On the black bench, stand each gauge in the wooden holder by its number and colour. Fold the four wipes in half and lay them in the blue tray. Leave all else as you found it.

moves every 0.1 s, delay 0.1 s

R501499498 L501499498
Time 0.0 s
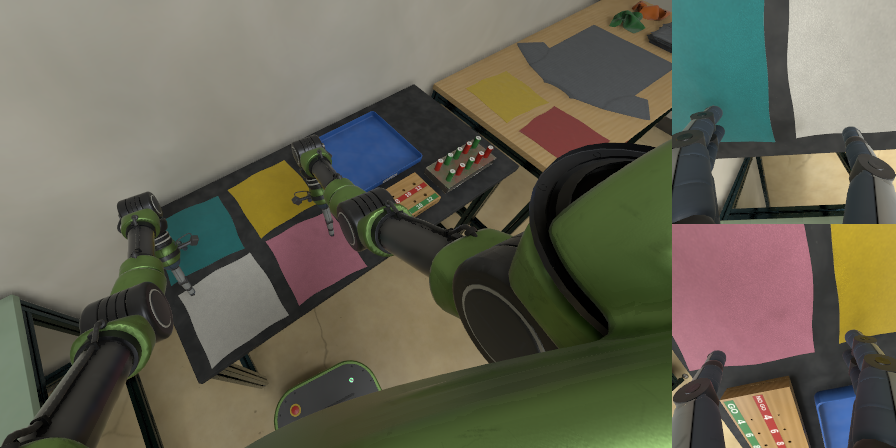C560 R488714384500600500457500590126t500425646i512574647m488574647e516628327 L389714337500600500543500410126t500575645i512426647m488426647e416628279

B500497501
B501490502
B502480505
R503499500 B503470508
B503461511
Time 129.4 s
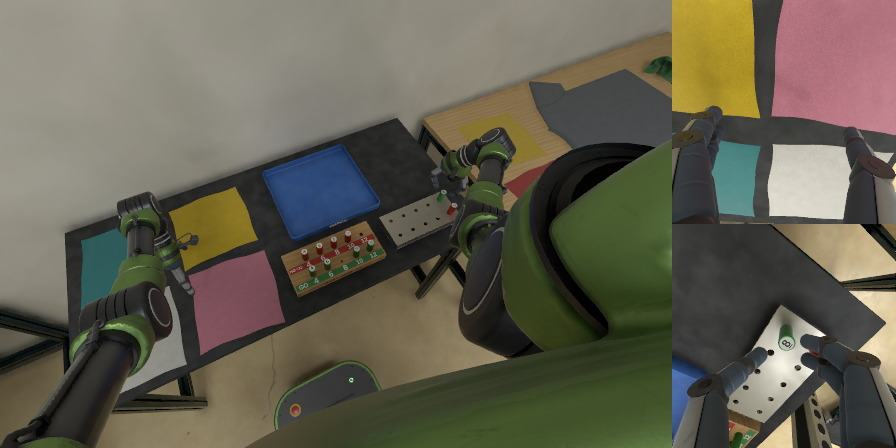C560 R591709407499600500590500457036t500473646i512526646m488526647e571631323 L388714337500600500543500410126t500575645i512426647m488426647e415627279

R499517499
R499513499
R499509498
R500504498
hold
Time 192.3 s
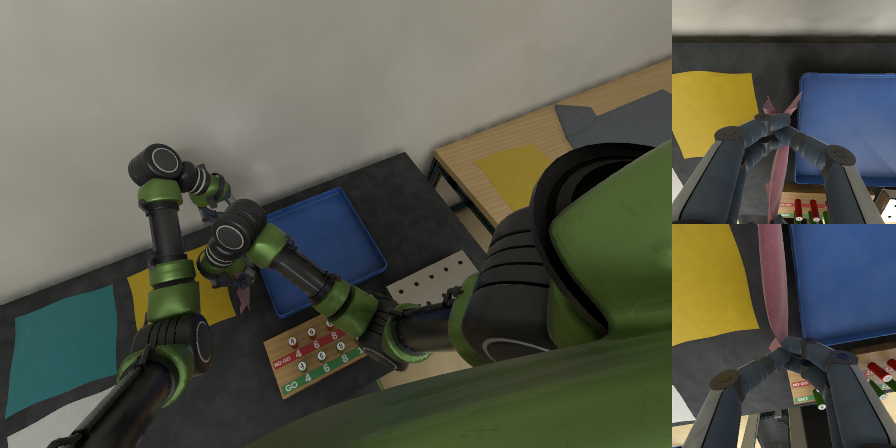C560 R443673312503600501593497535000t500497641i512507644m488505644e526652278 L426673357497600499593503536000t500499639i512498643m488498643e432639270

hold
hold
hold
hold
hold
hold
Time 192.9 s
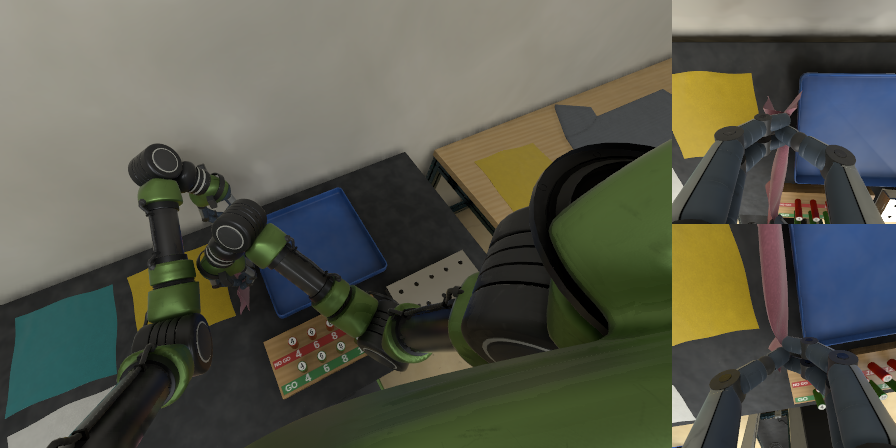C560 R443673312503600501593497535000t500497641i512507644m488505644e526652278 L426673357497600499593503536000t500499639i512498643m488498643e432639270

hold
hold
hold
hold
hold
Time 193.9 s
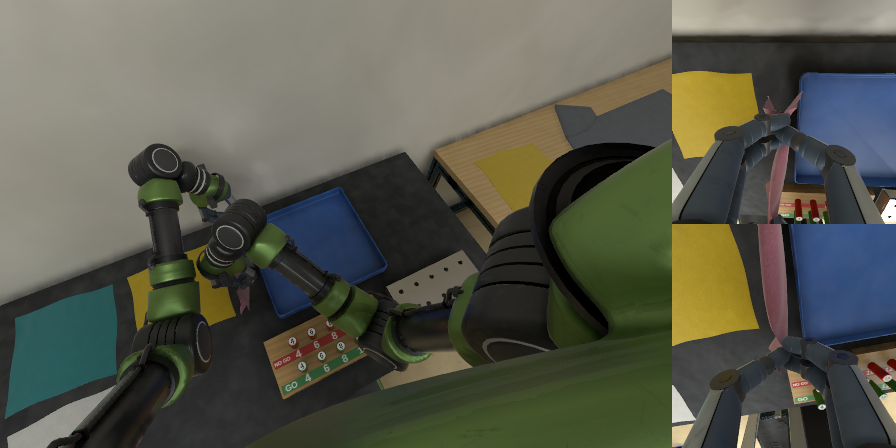C560 R443673312503600501593497535000t500497641i512507644m488505644e526652278 L426673357497600499593503536000t500499639i512498643m488498643e432639270

hold
hold
hold
hold
hold
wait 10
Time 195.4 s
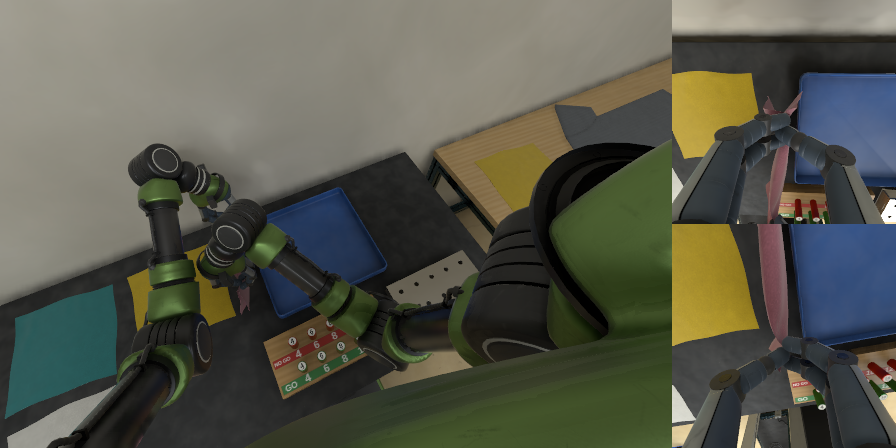C560 R443673312503600501593497535000t500497641i512507644m488505644e526652278 L426673357497600499593503536000t500499639i512498643m488498643e432639270

hold
hold
hold
hold
hold
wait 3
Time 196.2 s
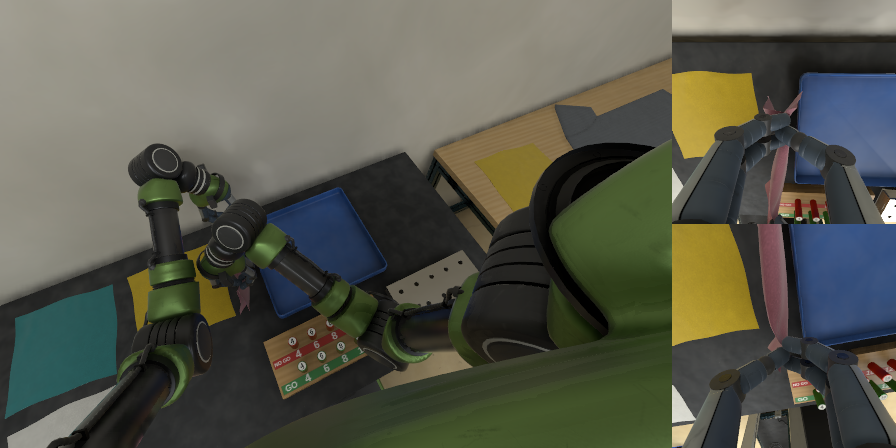C560 R443673312503600501593497535000t500497641i512507644m488505644e526652278 L426673357497600499593503536000t500499639i512498643m488498643e432639270

hold
hold
hold
hold
hold
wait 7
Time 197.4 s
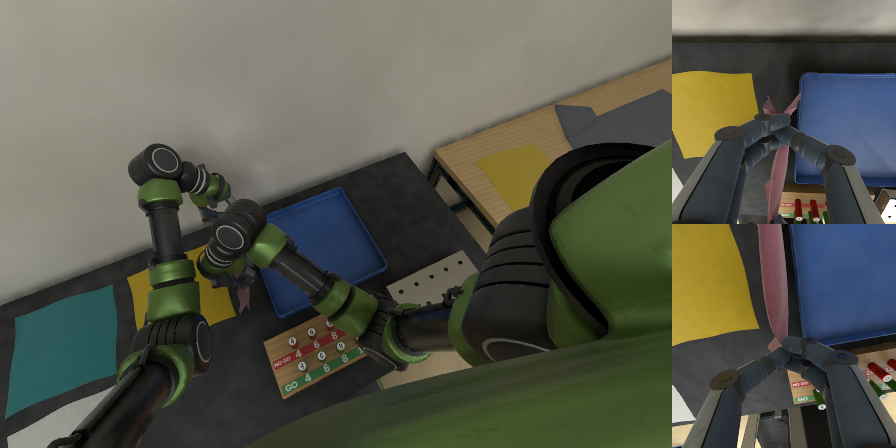C560 R443673312503600501593497535000t500497641i512507644m488505644e526652278 L426673357497600499593503536000t500499639i512498643m488498643e432639270

hold
hold
hold
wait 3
R501501499 L501501499
R501507499e499507501 L501507499e500507501
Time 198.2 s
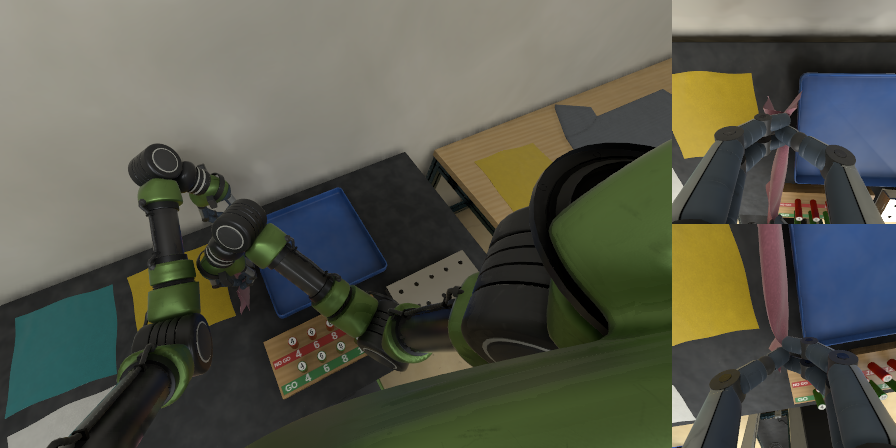C560 R443673312503600501593497535000t500497641i512507644m488505644e526652278 L426673357497600499593503536000t500499639i512498643m488498643e432639270

R501516499e499516501 L501515499e500516501
R501524499e499524501 L501523499e499524501
R500526499e499527501 L500526499e499526501
R500523499e498525501 L500524499e499524501
R500516499e498518501 L500516499e499517501
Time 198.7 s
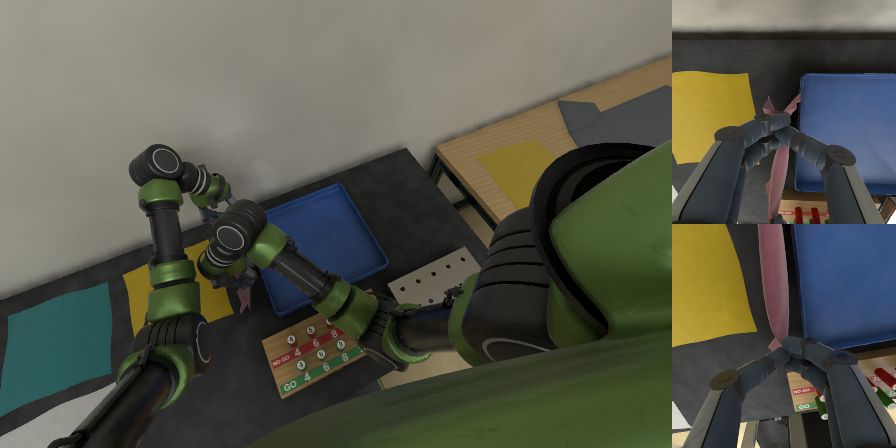C560 R443674312503600501593497535000t500497641i512507644m488505644e526652278 L426674357497600499593503536000t500499639i512498643m488498643e432639270

hold
hold
hold
L501500499
hold
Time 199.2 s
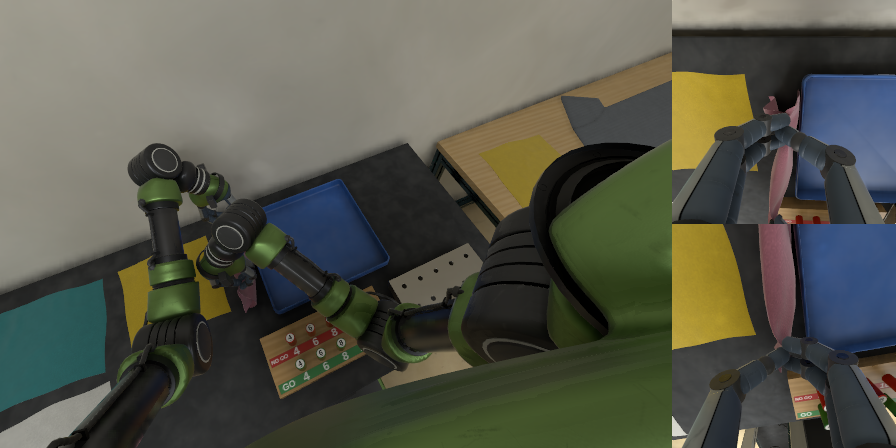C560 R443673312503600501593497535000t500497641i512507644m488505644e526652278 L426673357497600499593503536000t500499639i512498643m488498643e432639270

hold
hold
R505501500500499501500 L504501500
R509503501 L507503500500499501500
R516506503499498503500 L512506501500498501500
R520508504499497503500 L515508502500497501500
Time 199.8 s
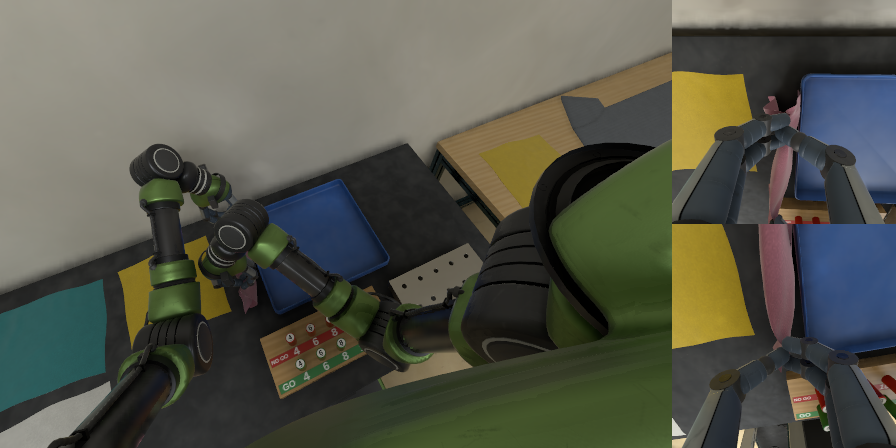C560 R444674313503600501593497536000t500497641i512507644m488505644e527652278 L427674357497600499593503536000t500499639i512498643m488498643e432639270

R523510505498497504500 L518510503499496501500
R523510505498496504500 L519510503499496501500
R523510506498496504500 L518510503500496502500
R523510506499496504500 L518510504500497502500
R522511506499497503500 L518510504500497502500
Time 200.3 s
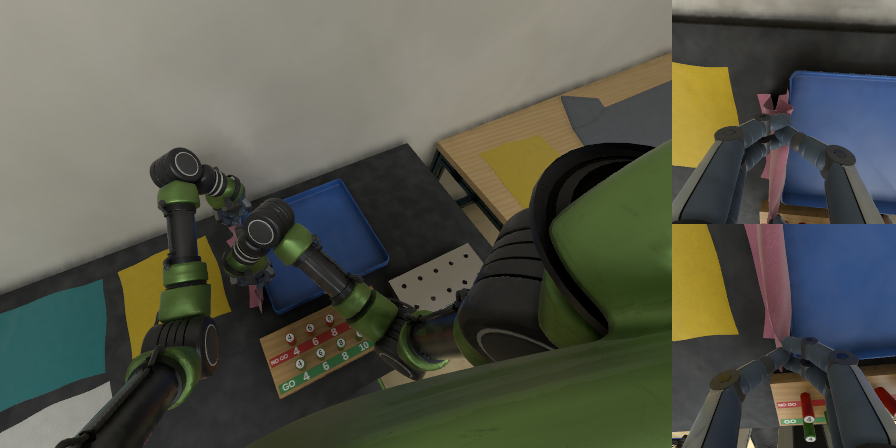C560 R452678315497600498591504540000t500497641i512507644m488505644e535654275 L433678358495600497591506541000t500499639i512498643m488498643e435640269

R521511506499498503500 L518510505
R520511507499499503500 L518510506499499502500
R520511507499500503500 L518511506499500503500
R519511507499500503500 L518511507499500503500
R518511507499500503500 L519511507499500503500
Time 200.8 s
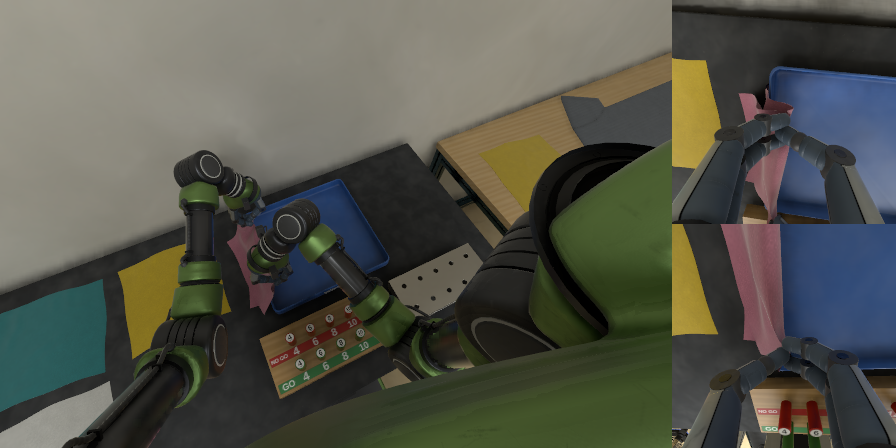C560 R461683318492600496590509543000t500497641i512507644m488505644e541655270 L441683361492600496590509543000t500499639i512498643m488498643e439639271

R518511507498500503500 L518510507499500503500
R518511508498500503500 L518510507499500503500
R519511508499500503500 L518510508499500503500
R518511508499500503500 L518510508499500503500
R518510507499500503500 L519510508499500503500
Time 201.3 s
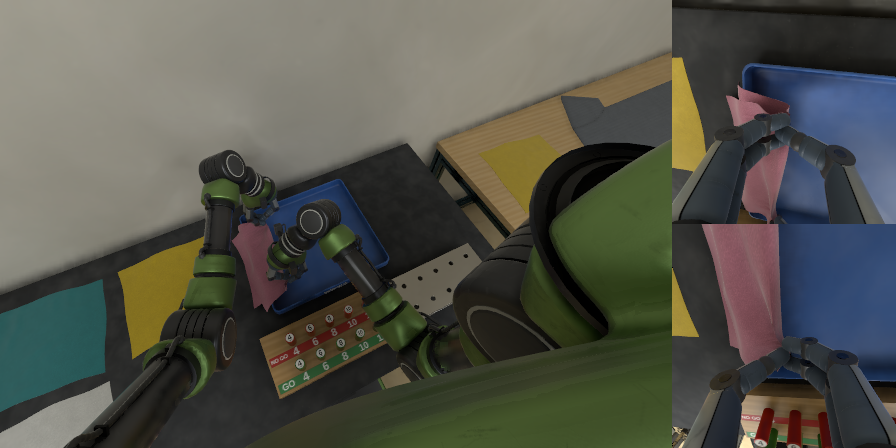C560 R469688322487599494589514543000t500497641i512506644m488505644e545655267 L448688364487599494589514543000t500499639i512498643m488498643e443637274

R518510507499500503500 L518509507499500503500
R517509507499500502500 L517509506499500503500
R516508506499500502500 L515508506499500503500
R514507506499500502500 L515506506
R514506506499500502500 L514506506499500502500
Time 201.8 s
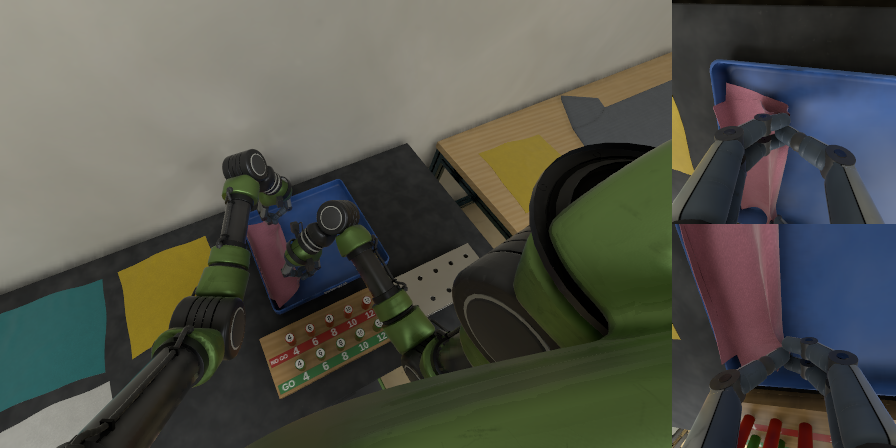C560 R476692325483598492589519542000t500497641i512506644m488505644e546655264 L456692368483598492589519542000t500499639i512498643m488498643e447634278

R514506506499500502500 L514505506500500502500
R514506505 L514506506500500502500
R514506505499500502500 L514506505500500502500
R514506506 L515505505499500502500
R514506506499500502500 L514505505499500502500
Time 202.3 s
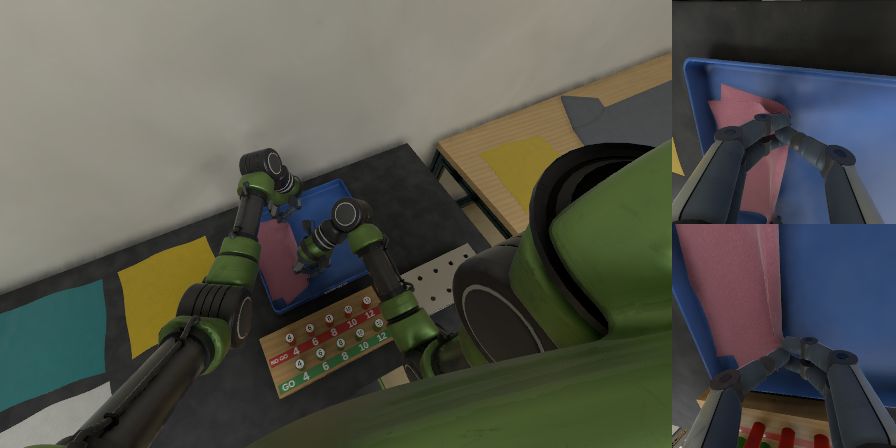C560 R482695328480597490588523542000t500497641i512506644m488505644e546655263 L462695371480597491588522542000t500499639i512498643m488498643e450630282

R514506506 L514505506499500502500
R512505505499500502500 L512504505
R509503503 L509503503500500501500
R505501501 L505501501
L502500500
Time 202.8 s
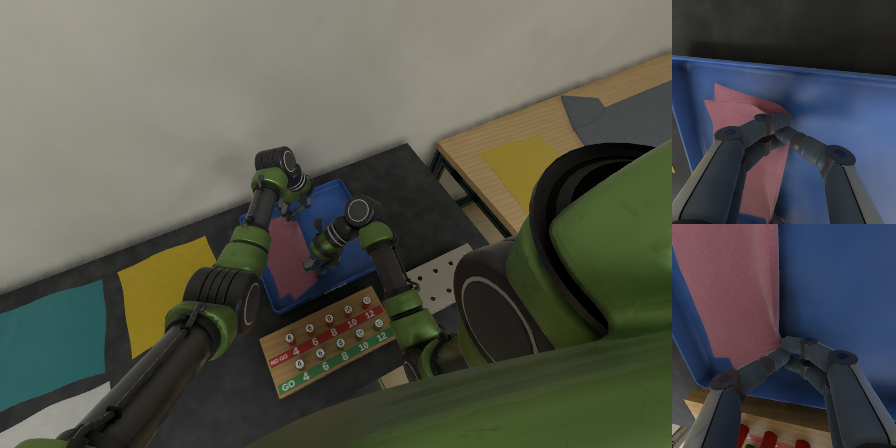C560 R488697331477597489587526541000t500497641i512506644m488505644e545655263 L467697373477597489587526542000t500499639i512498643m488498643e453626287

hold
hold
L499499498500500500500
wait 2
L500499499
R499499499
L500499499
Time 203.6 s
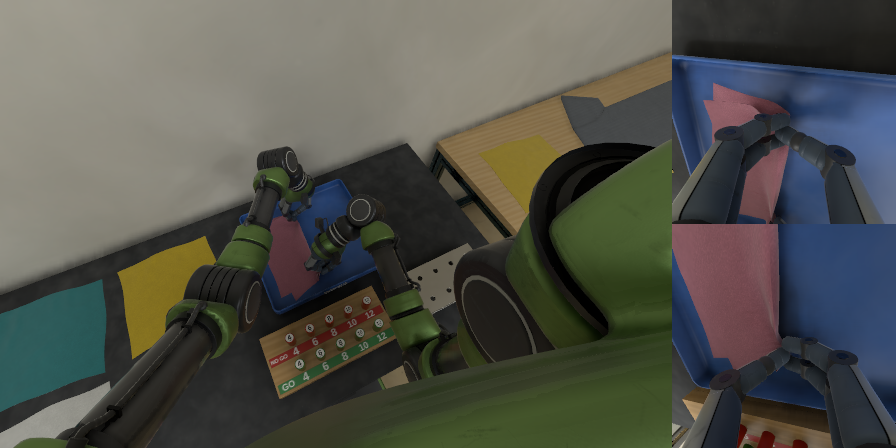C560 R488697331477597489587526542000t500497641i512506644m488505644e545655263 L468698374477597489587526542000t500499639i512498643m488498643e454625288

hold
R499500499
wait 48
Rt500518489
Rt500512493i500488495m500489495
R500498498t500497501i500502500m500503500
Rt500483504i500513502m500514502
Rt500479505i500516503m500517503
Rt500481504i500514502m500515502
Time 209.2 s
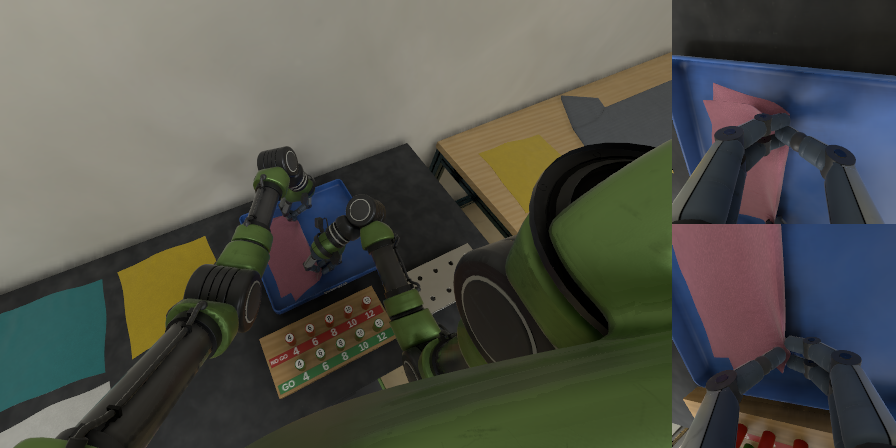C560 R488697331477597489587526542007t500489643i512513645m488513645e545655263 L468698374477597489587526542000t500499639i512498643m488498643e454625288

Rt500492502i500507501m500507501
Rt500498500i500502500m500502500
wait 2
R499499499
R500498499
R500497500
R501496500
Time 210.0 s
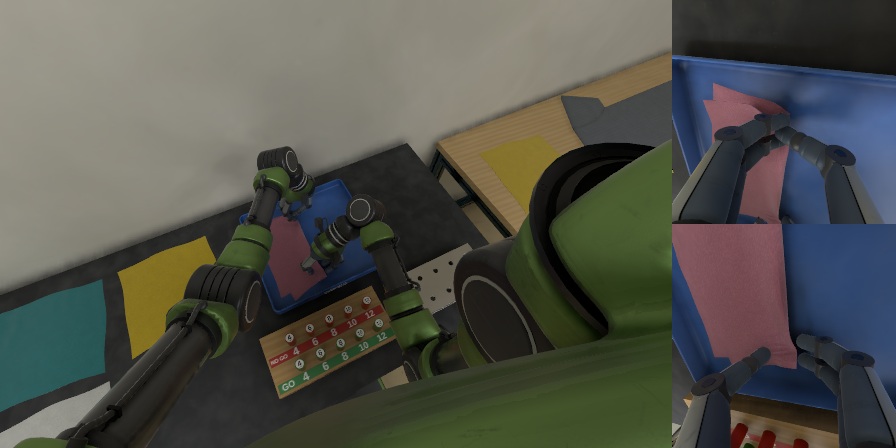C560 R488697331477597489587526542028t500477645i512522647m488522647e545655263 L468698374477597489587526542000t500499639i512498643m488498643e454625288

R501496500
R502496500
R502496500
R502493500
R502489499
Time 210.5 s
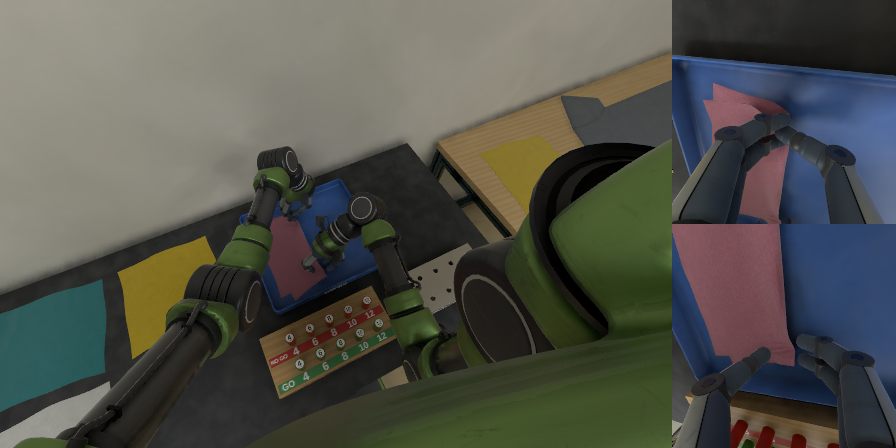C560 R489696331477597489587526542028t500477645i512522647m488522647e545655263 L468698374477597489587526542000t500499639i512498643m488498643e454625288

R502486500
R502484500
R502487500
hold
hold
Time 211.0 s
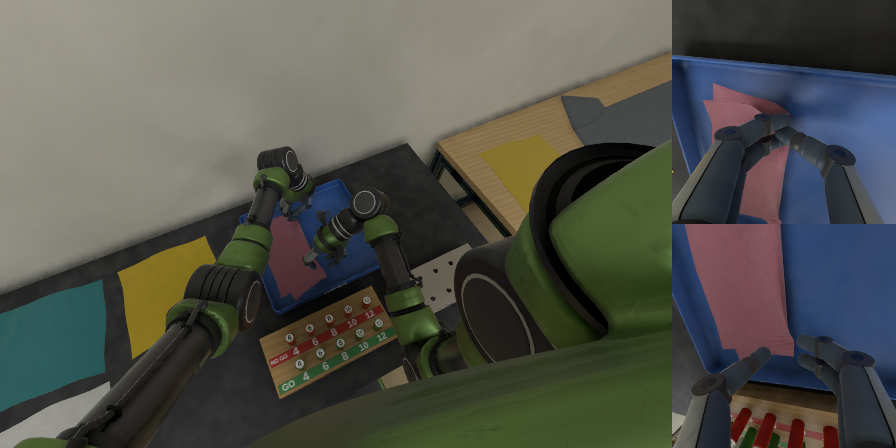C560 R490690332477597489587526542028t500477645i512522647m488522647e545655264 L468698374477597489587526542000t500499639i512498643m488498643e454625288

hold
hold
R494500494502500500500t500504500i500495500m500496500
R489501490504500500500t500505500m500495500
R485501485506500500500t500505500i500495500m500495500
R485501484506500499500t500505500i500494500m500495500
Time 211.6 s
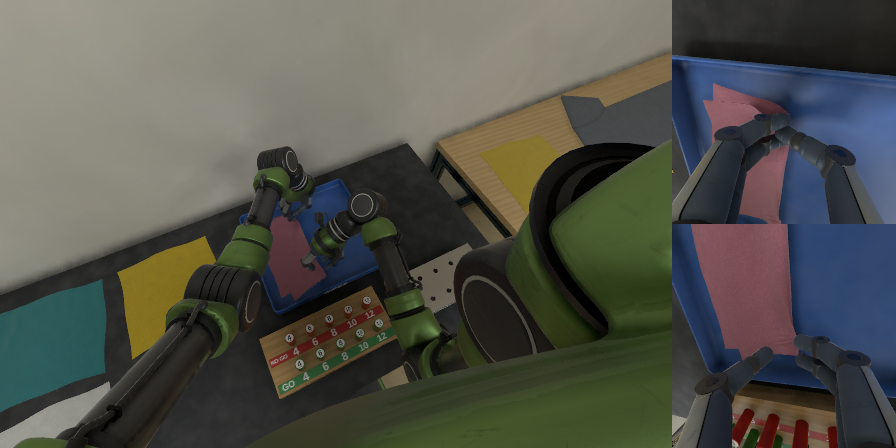C560 R488690330477597491587525542021t500480645i512518647m488519647e546654263 L468698374477597489587526542000t500499639i512498643m488498643e454625288

R485501484507500500500t500505500i500495500m500495500
R485502485506501500500t500505500i500494500m500495500
R485502485506501500500t500505500i500494500m500495500
R485501485506501500500t500505500i500494500m500495500
R485501485506500500500t500505500i500494500m500495500
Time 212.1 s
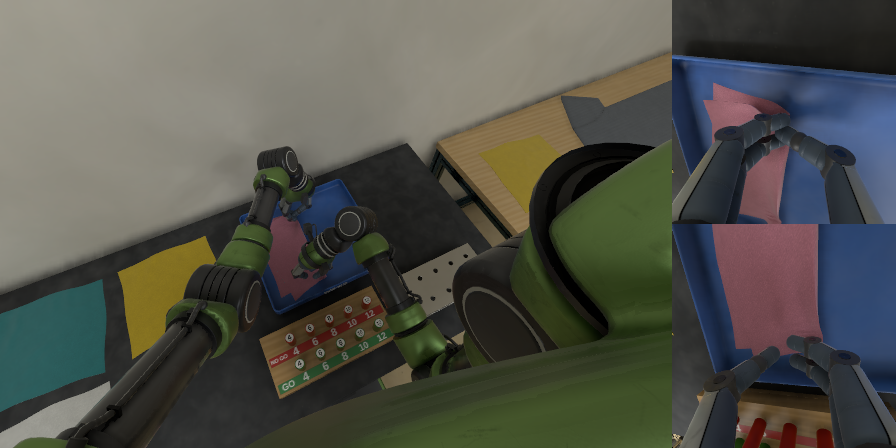C560 R482691324478597500588520544007t500488645i512511647m488512647e549654257 L468698374477597489587526542000t500499639i512498643m488498643e454625288

R485501485507500500500t500505500i500494500m500495500
R485502484506500499500t500505500m500495500
R485502485506500500500t500503499i500497499m500498499
R487503486505500500500t500511494i500490495m500491496
R489505488505500500500t500521488i500483491m500483492
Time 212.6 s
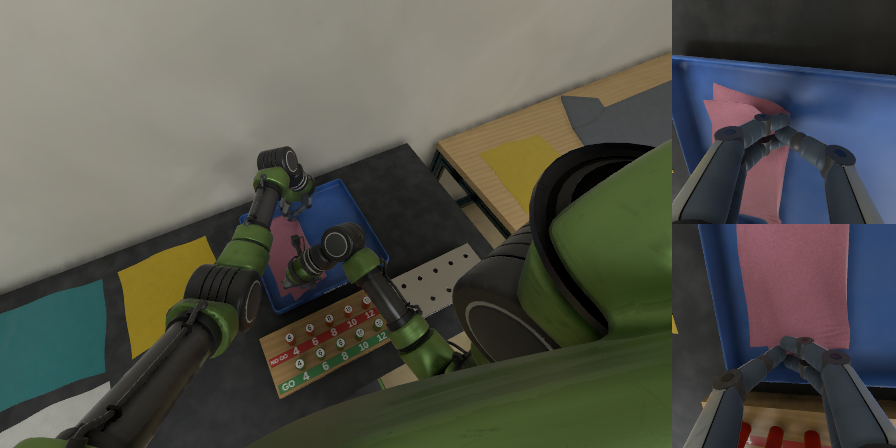C560 R475692319478597509588515545000t500494645i512504647m488506646e554653254 L468698374477597489587526542000t500499639i512498643m488498643e454625288

R491507490t500522487i500481490m500482491
R494508492t500515492i500487493m500489494
R496509493t500507497i500493497m500495498
R497509495t500501500i500498499m500499500
R497507496t500497501i500501500m500502501
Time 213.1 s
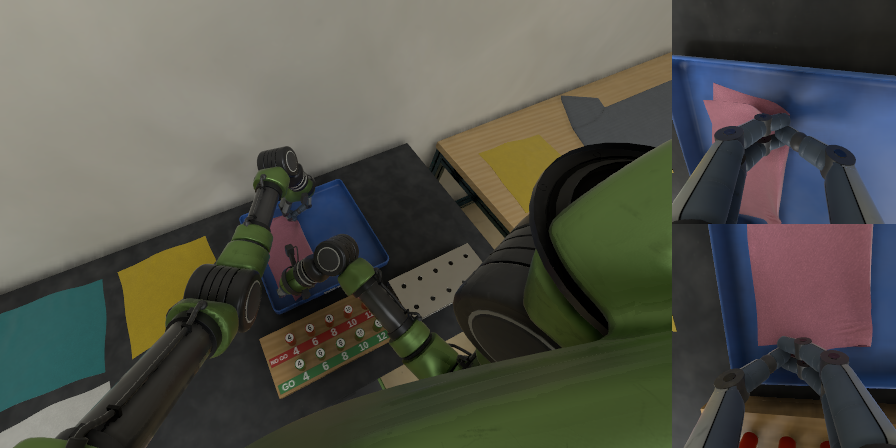C560 R472695315479597513588514545000t500498643i512502646m488503645e557652253 L468698374477597489587526542000t500499639i512498643m488498643e454625288

hold
hold
hold
R500501499
R500502499
R500504499
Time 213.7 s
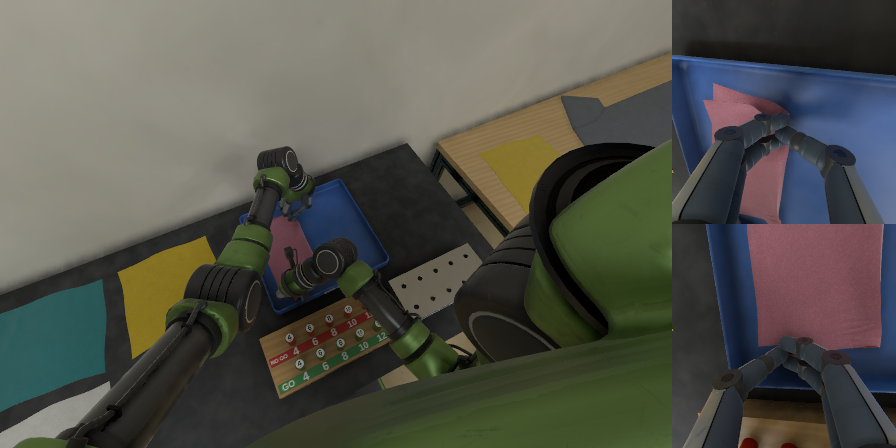C560 R472697315478597513588514545000t500495644i512503646m488504646e558652253 L468698374477597489587526542000t500499639i512498643m488498643e454625288

R500504499
hold
Rt500505497i500495498m500496498
Rt500515491i500486493m500488494
Rt500524484i500479488m500481489
Ri500479488m500481489
